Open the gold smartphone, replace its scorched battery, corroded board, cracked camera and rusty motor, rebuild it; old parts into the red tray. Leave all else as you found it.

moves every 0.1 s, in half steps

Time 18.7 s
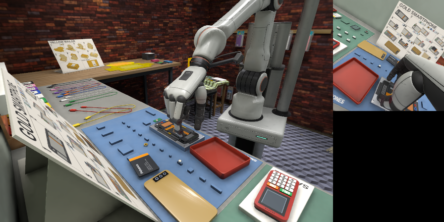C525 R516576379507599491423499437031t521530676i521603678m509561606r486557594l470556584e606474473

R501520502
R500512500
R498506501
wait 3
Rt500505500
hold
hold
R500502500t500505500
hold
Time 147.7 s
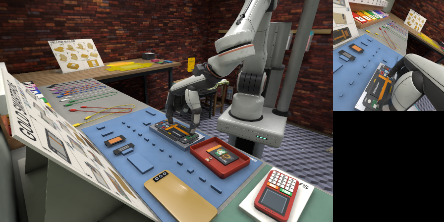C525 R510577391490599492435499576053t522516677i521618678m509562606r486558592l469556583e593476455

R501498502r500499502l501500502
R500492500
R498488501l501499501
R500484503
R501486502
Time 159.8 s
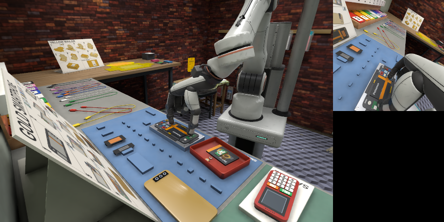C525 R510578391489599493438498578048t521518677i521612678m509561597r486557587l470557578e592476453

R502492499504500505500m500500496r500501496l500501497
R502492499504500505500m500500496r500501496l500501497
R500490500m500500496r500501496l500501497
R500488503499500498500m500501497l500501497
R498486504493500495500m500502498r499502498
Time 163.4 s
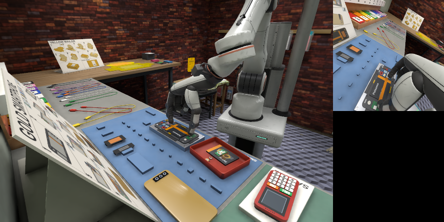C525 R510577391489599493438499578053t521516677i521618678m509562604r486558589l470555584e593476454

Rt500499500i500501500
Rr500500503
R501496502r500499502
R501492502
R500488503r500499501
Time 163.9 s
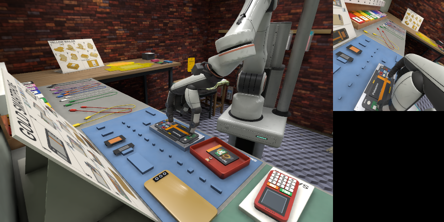C525 R510577391489599493438499578054t521515676i521618678m509562605r486557593l470555584e593476454

R500484503
R501484502
hold
hold
R498500501
hold
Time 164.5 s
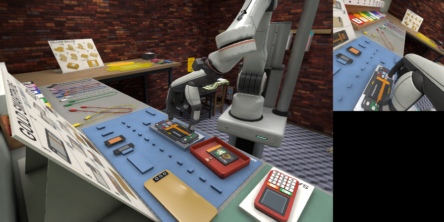C525 R510574391489599493438499578054t521515676i521618678m509562605r486557594l470555584e593476455

hold
R492498499500488500500t500503500i500497500
R480496499500476500500t500509500i500492500
R469496498500470500500t500512500i500488500
R459498496500466500500t500511500i500489500
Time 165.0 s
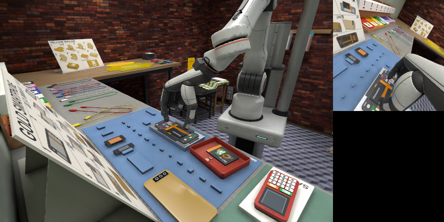C525 R505574390491599492425499566039t521525677i521608678m509562605r486557594l470555584e594475457

R452498494498464501500t501504500i501495500m500500499r500500499
R449498494498464501500t500498500i500498500m500500501r500500501
R449498494498462501500t500502500i500498500m500500501
R449498494498462501500t500508499i500491499m500500499r500500499l500501499
R449496494498464501500t500502500i500499500m499500500r500500499l500501500
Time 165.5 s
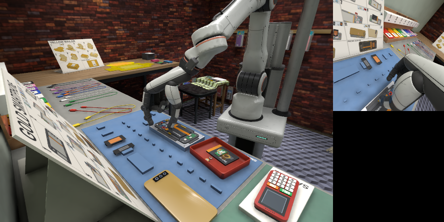C525 R491574388495599489407499535028t522531676i522600678m509562605r486557593l470556584e593475459

R451496492498464501500t500500501r500501500l500500501
R448498492497464503500t500498500m500500501r500500501
R449498494497464503500
R451498492498464501500
R451498492498464501500
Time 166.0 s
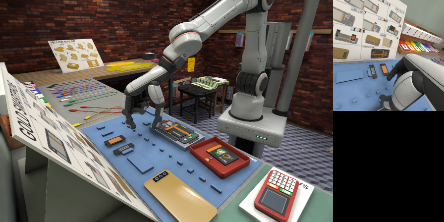C525 R478574385500599489400500501031t521530676i522603678m509562606r486557594l470555585e588476458

R449498494498464501500
R449498494498464501500
R448498492497464503500
R448498492497464503500
R449498494497464503500
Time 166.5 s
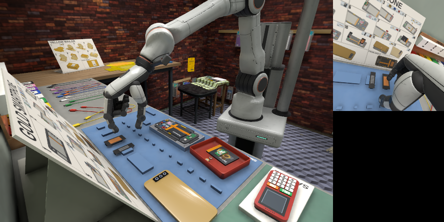C525 R464574383504599489406500467032t522530676i522603678m509562606r486557594l470555585e578479455

R449500494497464500500
R457506493497464500500
R465512493497464503500
R478516496497470503500
R492514497497478500500
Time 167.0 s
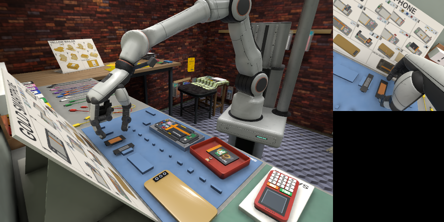C525 R454578382507599491420500440032t522530676i522603678m509562606r486557594l470555585e565484453

R502508499497488500500
hold
hold
hold
R501498502
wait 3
R504496502
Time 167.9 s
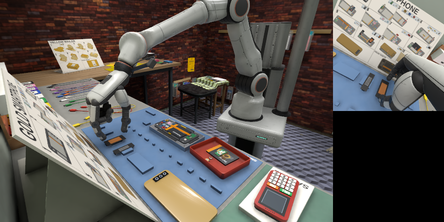C525 R454578382507599490422499437032t522530676i522603678m509562606r486557594l470555585e563485453

hold
hold
hold
R502510499
R502522496
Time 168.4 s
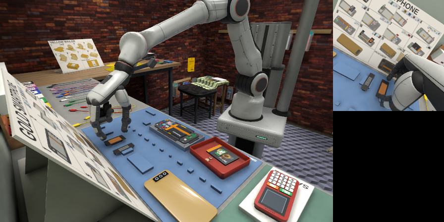C525 R455579382507599490422499437032t522530676i522603678m509562606r486557594l470555585e563485453

R502522496
R502512499
hold
hold
Rt500502501i500497500
Rt500504501i500495500
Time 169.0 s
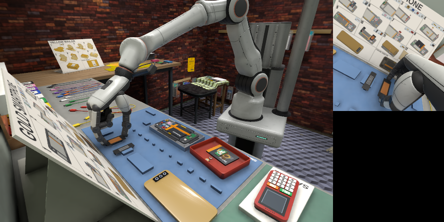C525 R454582381507599490422499437031t522530676i522603678m509562606r486557594l470555585e562486452

Rt500505500
Rt500506500i500494500
Rt500506500i500494500
Rt500506500i500493500
Rt499505500i499499500
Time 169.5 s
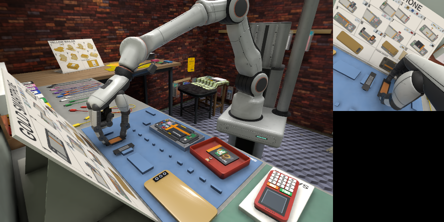C525 R454582381507599490422499437023t522535677i522598679m509562605r486557594l470555585e562486452

Rt500505498i500494498m500500499r500500499l501500499
Rt501511497i501488497m500500496r500500496l501500496
Rt501515496i502483496m500499495
Rm500500495r500500496l501501496
Rm500500495r500500496l501501496
R501500502m500500496r500500496
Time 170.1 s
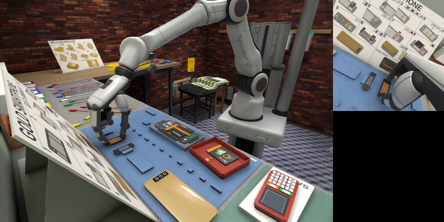C525 R454582381507599490422499437023t521535677i522598678m509562599r486557588l470556580e562486452

R501496502m500500496r500501496l500501497
R504490502m500500496r500501496l500501497
R510474505t500511497i501488497m500500496r500501496l500501497
R521462509t501507498i501492498m500500496r499501496l500501497
R545466522500498500500m500501497l500501497
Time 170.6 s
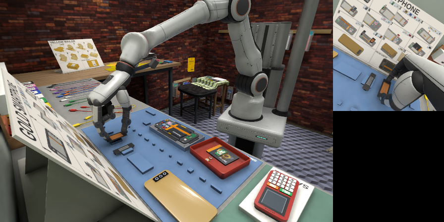C525 R456577382507599490422499437023t521535676i521597678m509562592r486558582l470558575e565484453

R571478534m500502498r499502498l500501498
R588488540t500510498i501491498m500502498
R593494541t500512498i501489498r500502499
R596500544t500513498i501488498r500502499
R597500545t501515497i502486497
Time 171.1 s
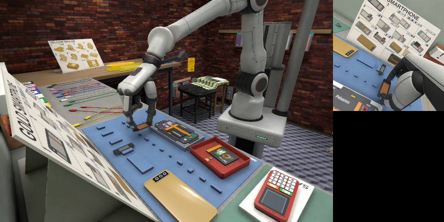C525 R479575392506599490423498437024t521535677i521597678m509564589r486560580l469559573e586476463

R589500542t501516497i502484496
R575500535
R558504527
R537504518
R516504510
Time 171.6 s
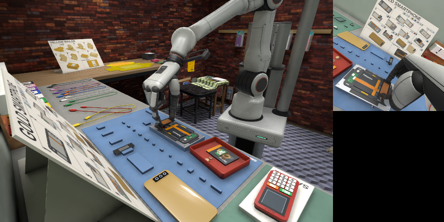C525 R497575400506599490423498437024t521535677i521597678m509564589r486561580l469559573e604474471

hold
R500500500t501512497i502489497
Rt501508498i501492498
hold
hold
